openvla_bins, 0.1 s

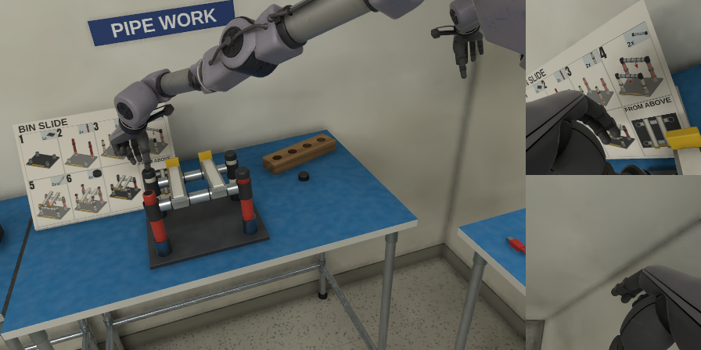R 608 -328 1293, 29 82 49, 31 -56 77, 96, tips 15 -12 123, 26 105 124, 5 106 125, -16 106 122, -40 102 103. L -321 -35 1125, 10 85 52, 66 33 -68, 44, tips 15 -16 124, 23 -75 126, 5 -76 125, -11 -40 66, -27 -37 59. Base. Camera 1558, -9 -85 -53

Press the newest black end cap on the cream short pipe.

128 128 128 128 128 128 255 128 128 128 128 128 128 128 128 128 128 128 128 128 128 128 126 125 126 128 128 128 117 128 130 128 128 126 128 128 127 128 128 128 128 128 128 128 128 128 128
